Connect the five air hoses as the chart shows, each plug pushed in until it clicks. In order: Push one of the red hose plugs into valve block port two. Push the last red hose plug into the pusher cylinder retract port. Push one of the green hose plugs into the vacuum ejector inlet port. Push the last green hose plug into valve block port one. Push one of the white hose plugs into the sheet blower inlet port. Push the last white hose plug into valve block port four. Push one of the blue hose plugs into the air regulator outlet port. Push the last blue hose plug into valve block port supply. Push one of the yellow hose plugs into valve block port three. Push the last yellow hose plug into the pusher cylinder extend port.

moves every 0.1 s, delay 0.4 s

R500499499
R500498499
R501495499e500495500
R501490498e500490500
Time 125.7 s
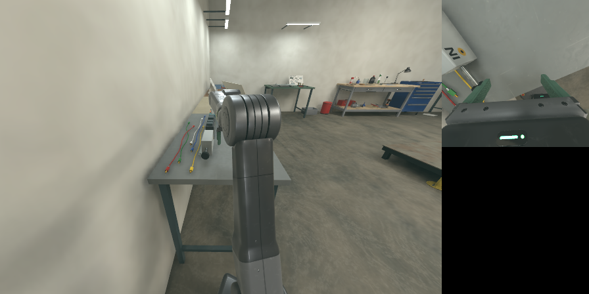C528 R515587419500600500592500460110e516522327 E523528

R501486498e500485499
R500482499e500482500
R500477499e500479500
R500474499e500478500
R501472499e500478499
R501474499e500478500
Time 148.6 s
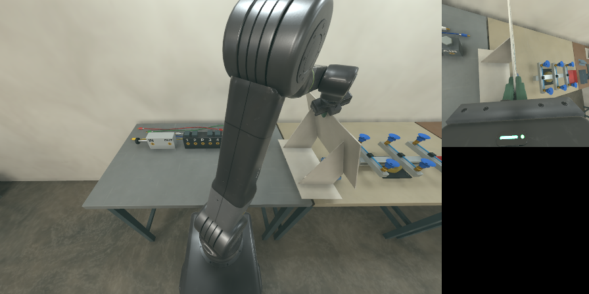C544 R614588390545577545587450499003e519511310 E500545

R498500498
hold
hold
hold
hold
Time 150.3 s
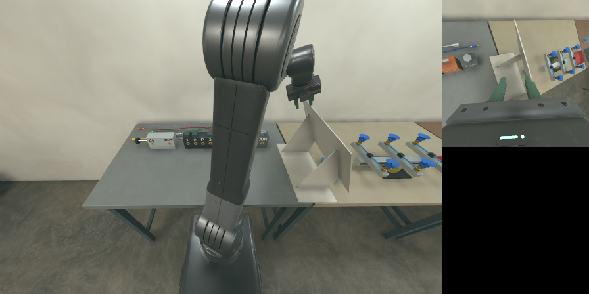C544 R591582402549582529587457475040e512510312 E500545

R461541529502521506500
R462542529503521506500
R462543529503520506500
R462542529504520506500
R462542529504520506500
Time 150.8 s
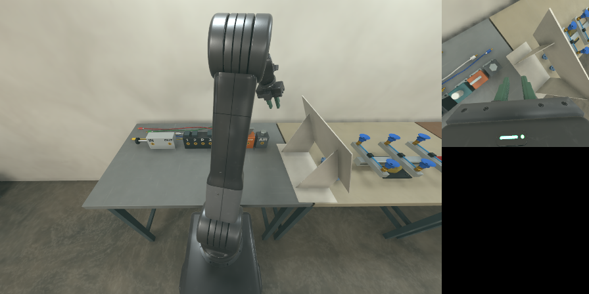C544 R569597421547588511576467443026e510516333 E500545

R462541530504520506500
R461541530504520505500
R460540531505521505500
R460538532506521504500
R460536532506520504500
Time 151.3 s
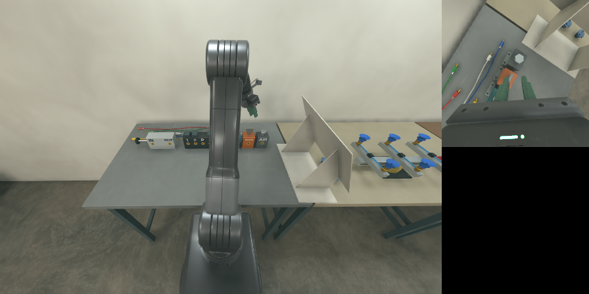C544 R548620437540592500551478417026e506529355 E500545

R460532532506519504500
R462528531505518503500
R465523529505516502500
R468521526505514502500
R473518522505512502500
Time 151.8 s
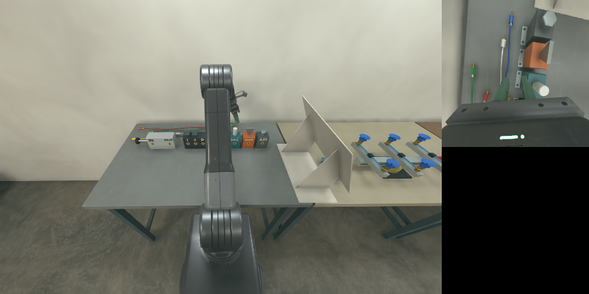C544 R527641454531595494517488402026e498547374 E500545

R477516519504511501500
R483515515503509501500
R488514510502507501500
R494508504502504501500
hold
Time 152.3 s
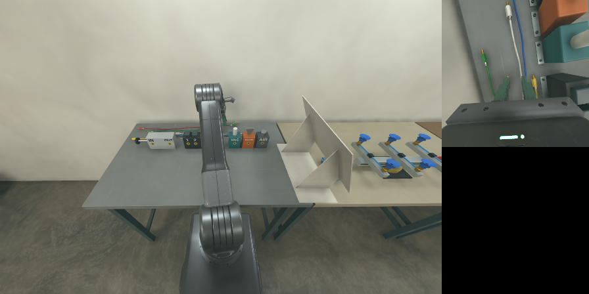C545 R510654469525597494489497401026e490566386 E500545

R501499499
R501499499500500500500
hold
R500501499
R500512501501499503500
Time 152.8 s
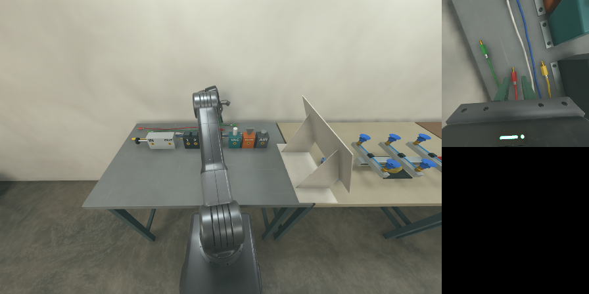C545 R504660474524597495478500402026e487575389 E500545

R499524503501498505500
R499529503501498506500
R499527502502499505500
R500522500501499503500
R500516499
